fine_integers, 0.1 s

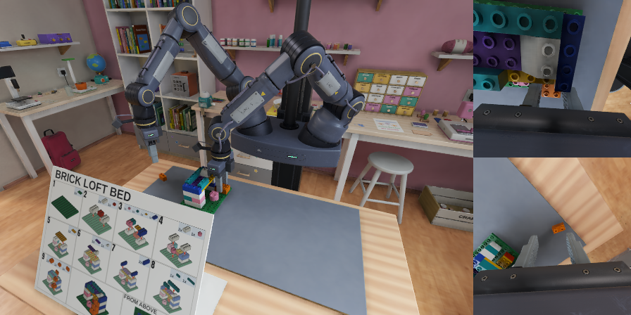R 439 -401 129, 0 0 -100, -60 -80 0, 45. L 398 -147 39, 0 0 -100, -100 2 0, 30. Base. Camera 993 162 557, -79 -33 -51, -39 92 0
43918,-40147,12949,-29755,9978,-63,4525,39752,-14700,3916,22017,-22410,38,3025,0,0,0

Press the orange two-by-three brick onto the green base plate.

43929,-40130,12957,-29754,9978,-58,4525,39575,-14501,3053,22009,-22403,-42,0,2,-3,1
